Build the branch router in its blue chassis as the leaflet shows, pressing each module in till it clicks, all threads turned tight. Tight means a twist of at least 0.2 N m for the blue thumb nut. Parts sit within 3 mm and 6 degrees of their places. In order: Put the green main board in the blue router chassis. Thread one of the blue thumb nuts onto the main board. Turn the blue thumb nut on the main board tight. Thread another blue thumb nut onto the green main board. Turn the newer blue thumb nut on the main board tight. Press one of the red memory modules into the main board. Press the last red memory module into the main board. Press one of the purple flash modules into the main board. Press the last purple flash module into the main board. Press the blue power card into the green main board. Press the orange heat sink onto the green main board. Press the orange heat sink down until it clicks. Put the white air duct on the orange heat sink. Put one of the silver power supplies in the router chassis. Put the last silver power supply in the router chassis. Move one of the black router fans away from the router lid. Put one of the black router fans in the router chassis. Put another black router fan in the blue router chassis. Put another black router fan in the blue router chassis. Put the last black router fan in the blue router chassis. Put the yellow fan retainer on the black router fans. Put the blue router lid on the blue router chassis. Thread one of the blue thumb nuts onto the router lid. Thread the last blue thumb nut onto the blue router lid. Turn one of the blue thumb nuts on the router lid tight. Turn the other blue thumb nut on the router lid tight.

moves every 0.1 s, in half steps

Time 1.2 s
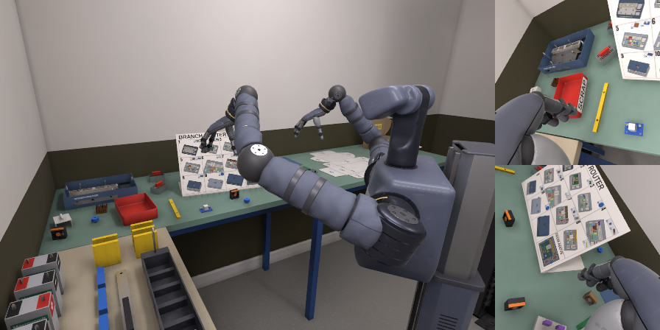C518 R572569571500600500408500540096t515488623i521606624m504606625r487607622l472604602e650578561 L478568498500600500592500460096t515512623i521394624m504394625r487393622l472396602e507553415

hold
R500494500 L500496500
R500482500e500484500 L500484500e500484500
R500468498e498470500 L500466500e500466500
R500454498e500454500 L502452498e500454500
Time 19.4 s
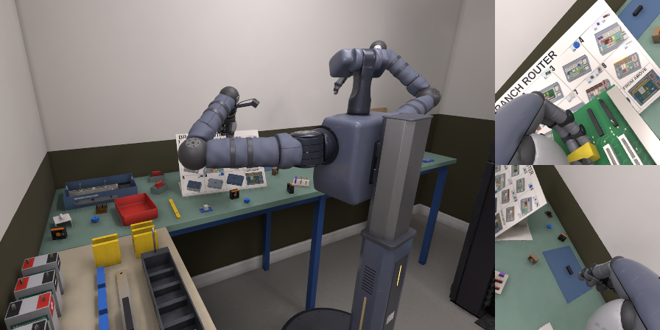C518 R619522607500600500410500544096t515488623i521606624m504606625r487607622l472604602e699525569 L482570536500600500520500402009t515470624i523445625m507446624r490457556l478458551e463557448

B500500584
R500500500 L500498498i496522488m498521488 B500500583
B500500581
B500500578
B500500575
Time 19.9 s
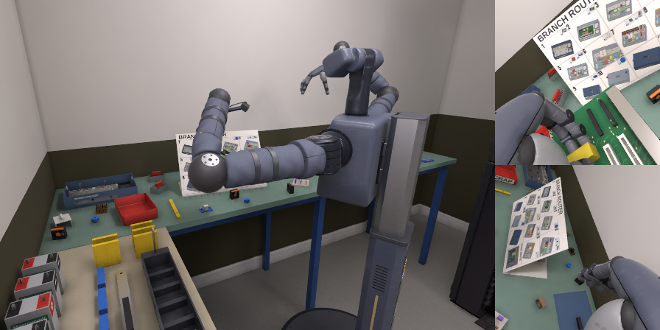C518 R580522606500600500401500516096t515488623i521606624m504606625r487607622l472604602e667525594 L470570498500600500549500413009t515470624i523445625m505446624r490457556l478458551e479557407

B500500571
B500500565
B500500559
R504500500 L502498502 B500500553
B500500547
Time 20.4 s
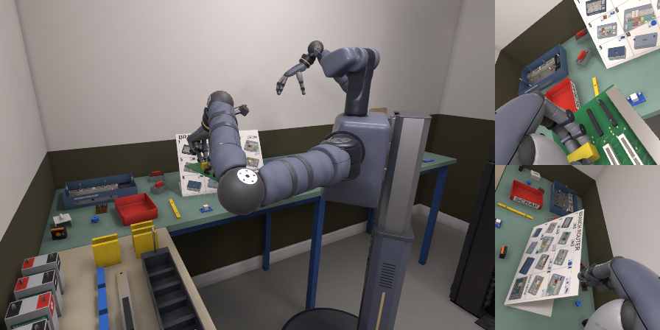C518 R551522598500600500400500493096t515488623i521606624m504606625r487607622l472604602e637525607 L468570468500600500567500426009t515470624i523445625m505446624r490457556l478458551e498557381

B500500540
L500498502 B500500532
B500500524
B500500516
R504500502 L502498502 B500500508
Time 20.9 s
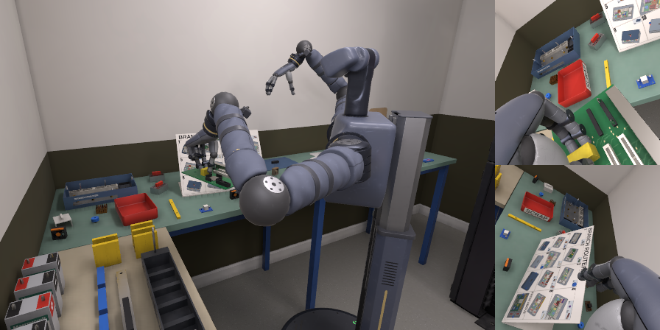C518 R540522593500600500401500483096t515488623i521606624m504606625r487607622l472604602e623525610 L470570455500600500574500433009t515470624i523445625m505446624r490457556l478458551e510557370

B503500502
B510500499
B520500499
B530500500
B539500500
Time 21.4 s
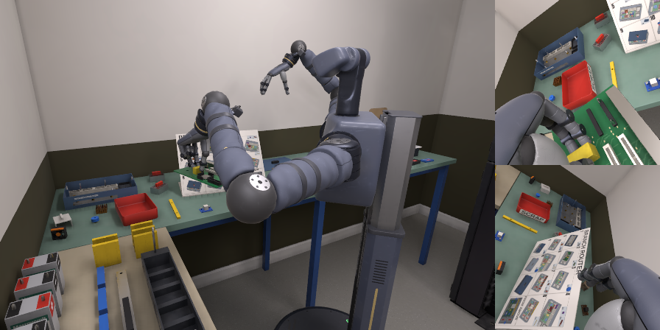C518 R532522595499600500401499483096t515488623i521606624m504606625r487607622l472604602e615526612 L461569458500600500574500433009t515470624i523445625m505446624r490457556l478458551e503557372

R492502501500500498500 L492502501500502498500 B547500501
B553500501
B559500501
L500500502 B564500500
B567500501
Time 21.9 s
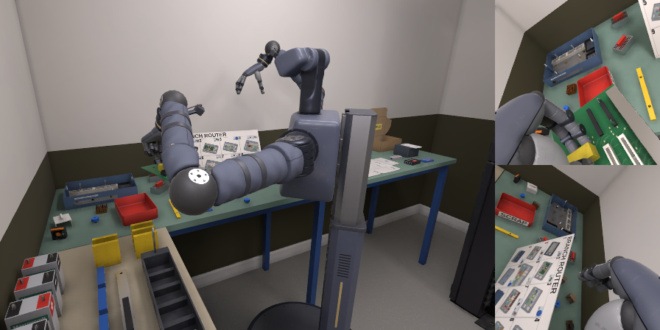C518 R501522604500600500401500483096t515488623i521606624m504606625r487607622l472604602e586525620 L431569466500600500574500432009t515470624i523445625m505446624r490457556l478458551e474557380

B569500501
B570500501
B569500501
B566500501
B563500501
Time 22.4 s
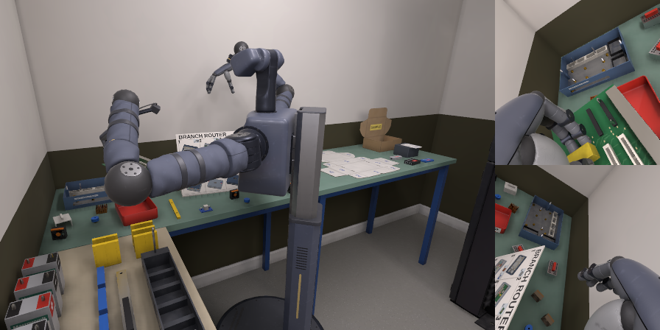C518 R465522613500600500401500483096t515488623i521606624m504606625r487607622l472604602e550525630 L395570476500600500574500433009t515470624i523445625m505446624r490457556l478458551e439557389

B558500500
B552500500
Lt504456476 B545500500
B537500501
B528500501
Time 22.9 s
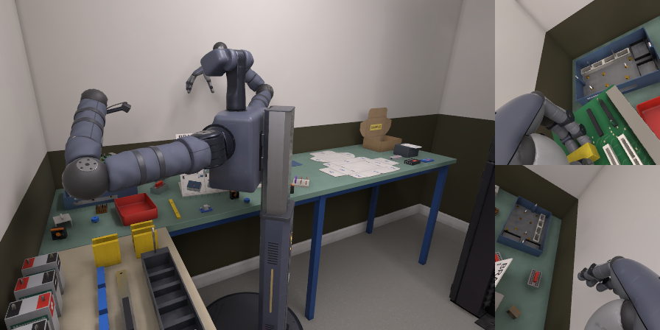C518 R440522620500600500402500483096t515488623i521606624m504606625r487607622l472604602e525525637 L371570482500600500574500433009t515470623i523445625m505446624r490457556l478458551e414557396

B519500500
B509500500
B502500496
B499500487
B500500474
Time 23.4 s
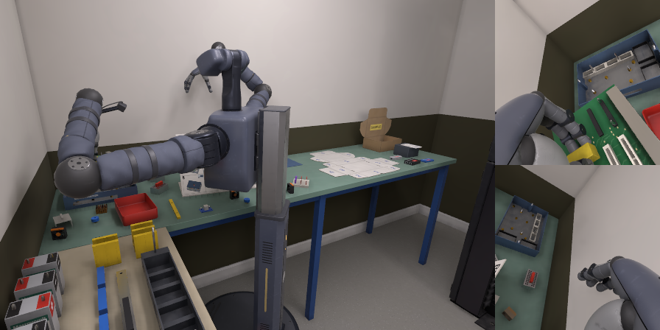C518 R441522622500600500401500485096t515488623i521606624m504606625r487607622l472604602e521525638 L368570485500600500572500431009t515470623i523445625m505446624r490457556l478458551e407557399

R502500502 B500500462
R500502506 L498500506 B500500451
R502502504500502500500 B500500442
B500500435
B500500429
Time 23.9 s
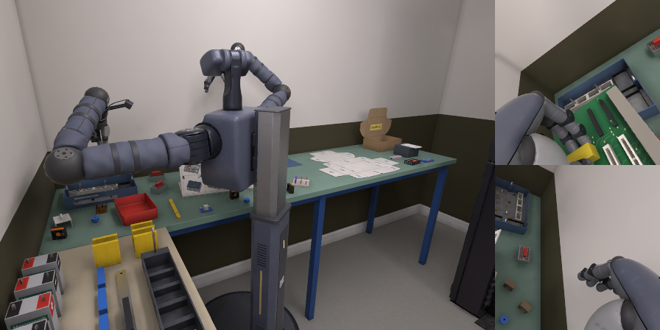C518 R466522632500600500400500506096t515488623i521606624m504606625r487607622l472604602e546526632 L367570513500600500557500418009t515470623i523445625m505446624r490457556l478458551e389557418

B500500424
R502500500 L500498502 B500500422
B500500422
B500500423
B500500426
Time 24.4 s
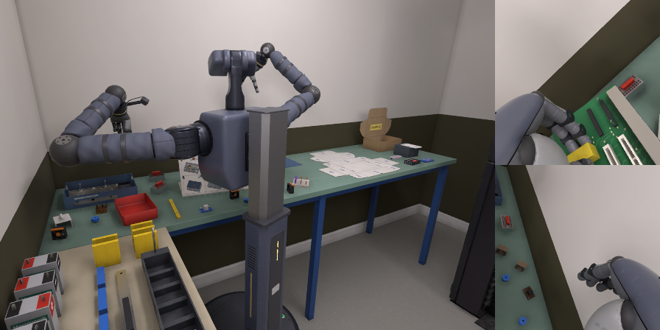C518 R503522636500600500406500535096t515488623i521606624m504606625r487607622l472604602e580526613 L374570551500600500531500405009t515470623i523445625m505446624r490457556l478458551e368557453

R500498498 B500500431
B500500439
B500500447
L498498498 B500500457
R498500500 L498498496 B500500468
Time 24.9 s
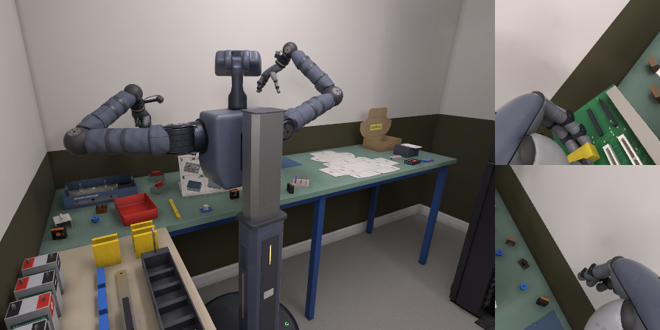C518 R530522633500600500415500553096t515488623i521606624m504606625r487607622l472604602e601526593 L386570575500600500511500401009t515470623i523445625m505446624r490457556l478458551e360557483

B500500481
B500500492
R496498500 L498500498
hold
hold
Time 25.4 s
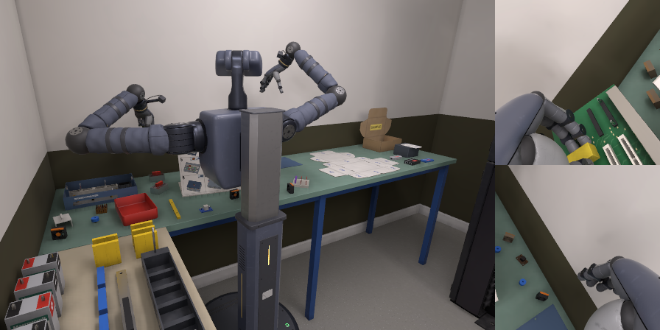C518 R532522632500600500416500555096t515488623i521606624m504606625r487607622l472604602e604525589 L387570577500600500509500400009t515470623i523445625m505446624r490457556l478458551e359557487

hold
hold
L483512491498512500500
L461530479498526500500
L444544470498536498500
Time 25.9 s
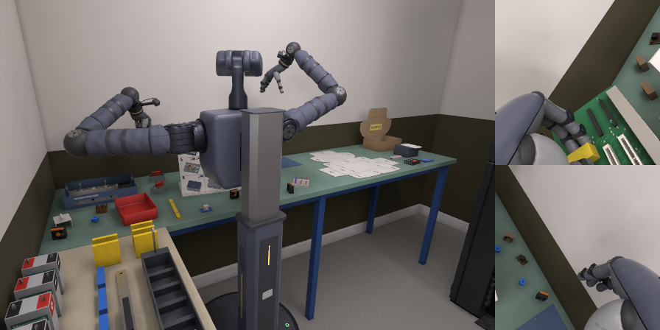C518 R532522632500600500416500555096t515488623i521606624m504606625r487607622l472604602e604525589 L382574575500600499496499400009t515470623i523445625m505446624r490457556l478458551e360558483

L436550466498542498500
L432552465498546498500
L432552465496548500500
L434552466496548500500
L434554466496546500500
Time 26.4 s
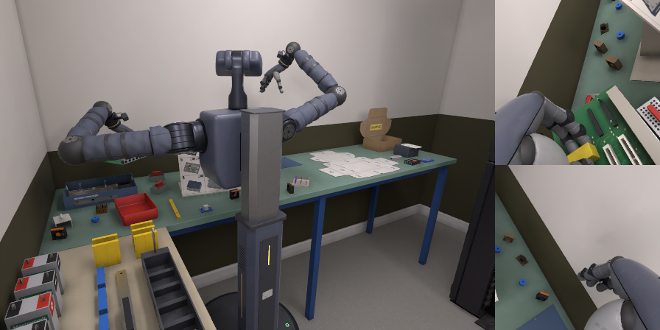C518 R532522632500600500416500555096t515488623i521606624m504606625r487607622l472604602e604525589 L364589565501600496455497411009t515470623i523445625m505446624r490457556l478458551e362562472

L432554465496546498500
L434552466496548498500
L434552466498548498500
L434552466498546498500
L436552466496546500500e495512542
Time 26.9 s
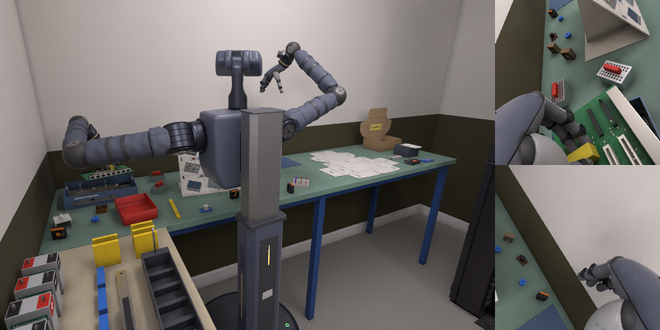C518 R532522632500600500416500555096t515488623i521606624m504606625r487607622l472604602e604525589 L346603555501600494422497437009t515470623i523445625m505446624r490457556l478458551e361567477

L440548470496544500500e495508550
L451538477496534500500
L467526484496524500500
L485512491498512500500m499521487
hold
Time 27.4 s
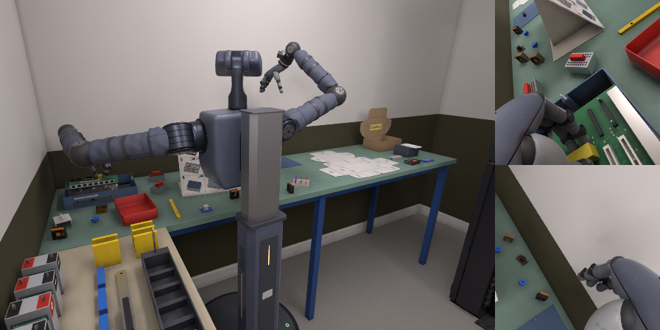C518 R532522632500600500416500555096t515488623i521606624m504606625r487607622l472604602e604525589 L337611551501600492410498457009t515470623i523445625m506446624r490457556l478458551e360569486

hold
L500496500498500502500
L500498500
L500500500500500502500
L498510498504496502500
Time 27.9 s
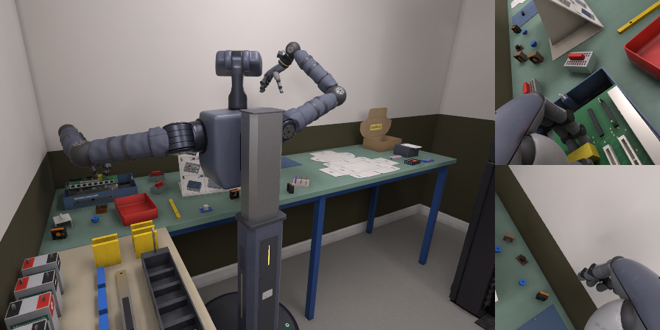C518 R532522632500600500416500555096t515488623i521606624m504606625r487607622l472604602e604525589 L337611551500600492410497457009t515470623i523446625m506446624r490457556l478458551e360569486

L498522498508492505500
L498538498
L500546500
L500542502
L500532500
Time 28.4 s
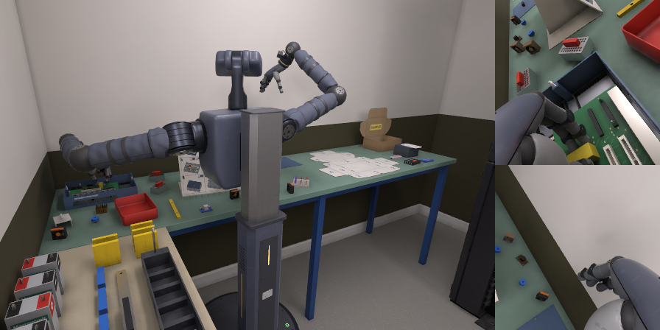C518 R532522632500600500416500555096t515488623i521606624m504606625r487607622l472604602e604525589 L336622551499600495412497453009t515470623i523446625m506446624r490457556l478458551e361572484

L500518500
L502512498
L502508500
L500508500
L500510500
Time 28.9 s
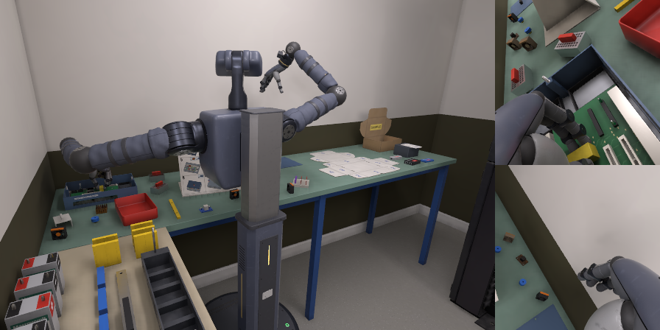C518 R532522632500600500416500555096t515488623i521606624m504606625r487607622l472604602e604525589 L336625550499600495411497454009t515470623i523446625m506446624r490457556l478458551e362573484

L500512500
L502512500
L502512500
hold
L500500500
hold
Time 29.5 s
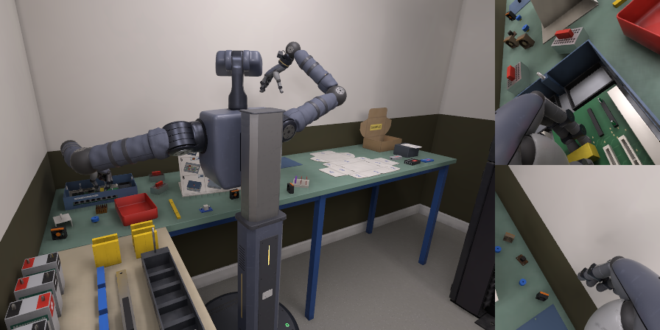C518 R532522632500600500416500555096t515488623i521606624m504606625r487607622l472604602e604525589 L336628551499600495411497454009t515470624i523446625m506446624r490457556l478458551e362574484

hold
L500500500500500500500t503464484i497516492m499517490
Lt500487497i499506498m500506497
Lt500501500i499499500m500499500
Lt500502500i499498500m501498500
Lt500502499i500497500m500497500
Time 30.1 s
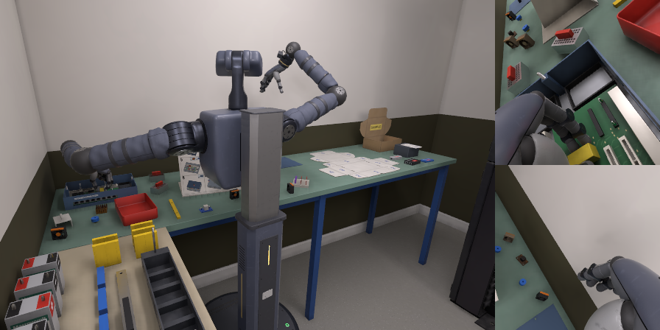C518 R532522632500600500416500555096t515488623i521606624m504606625r487607622l472604602e604525589 L337628551499600496412497454014t515473624i524444625m506444624r490457556l478458551e362574484

Lt500503499i500496500m500496500
Lt500502500i500493500m500491500r500502504l501502503
Lt500500501m500493501r500501504l500501503
L500496500t500497501i500495500r500502507l501502505
L500478500l500501502
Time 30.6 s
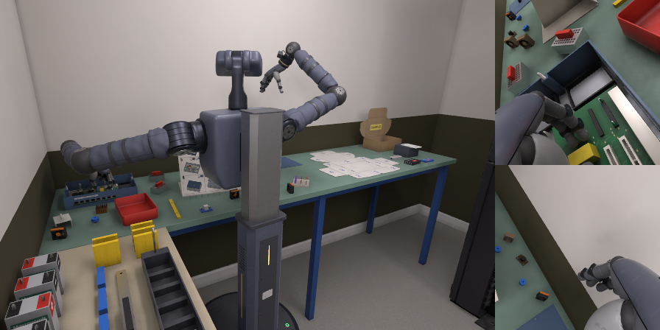C518 R532522632500600500416500555096t515488623i521606624m504606625r487607622l472604602e604525589 L336628551499600495411497454023t515474624i524436625m506435625r490459561l478460555e362574484

L500458500t500497500r500500504l500500502
L500452500r500500502l500500502
L502460498r500500502
L500476500r500500502
Lr500500502l501500502
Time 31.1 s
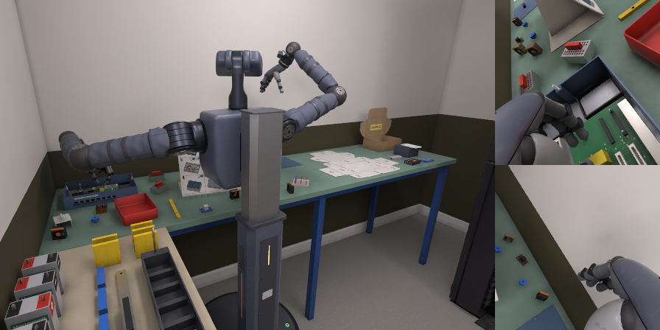C518 R532522632500600500416500555096t515488623i521606624m504606625r487607622l472604602e604525589 L336618551499600496411497454021t515471624i524435625m506435625r490459565l478460558e361571483

L500500500
hold
L502498500500498500500l500501501
L508484505500490500500
L515470509502480500500
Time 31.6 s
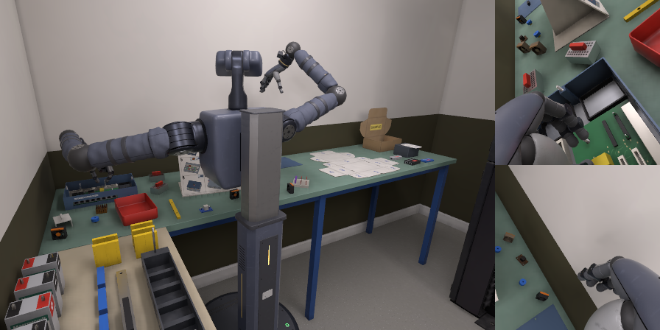C518 R532522632500600500416500555096t515488623i521606624m504606625r487607622l472604602e604525589 L338616551499600495414497449021t515471624i524435625m506435625r490459566l479461560e361571483

L527472518502466502500e503482458
L535480520502458502500
L531488518502464500500
L521492513502476500500
L509496509502488500500
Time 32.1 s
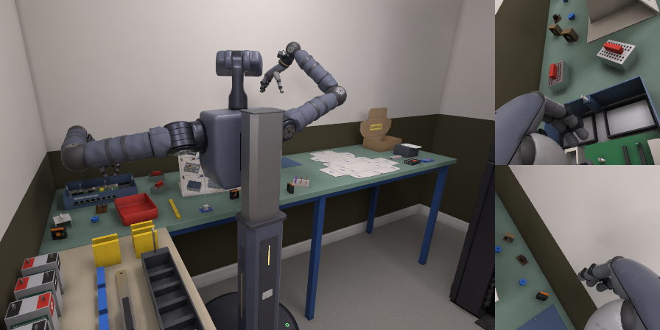C518 R532522632500600500416500555096t515488623i521606624m504606625r487607622l472604602e604525589 L344612556499600497432496427021t515471624i524435625m506435625r490459566l479461560e362568473

hold
hold
hold
Lt500501500i500498501m500499500
Lt500509502i500488503m500493501r500501505l501500501
Lt500524503i499475503m500480503r499501523l501503513
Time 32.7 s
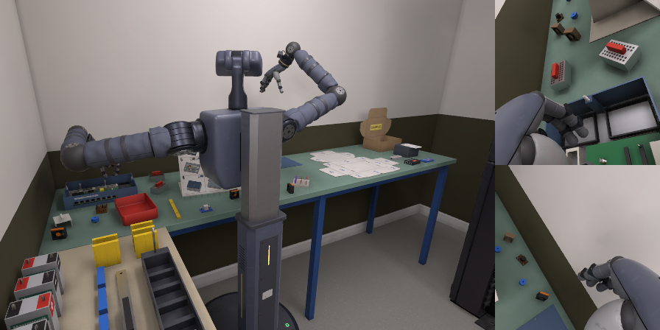C518 R532522632500600500416500555096t515488623i521606624m504606625r487607622l472604602e604525589 L344612556499600497432497426031t515476625i524428627m506431626r490460569l479462561e362567473

Lt500534500i498465499m499469502r496473550l499490537
Lt501531496m498468499r497444550l493459547
Li498484496m498477497r498440530l492437530
Lr500458507l494448507
Lr501480498l499474495
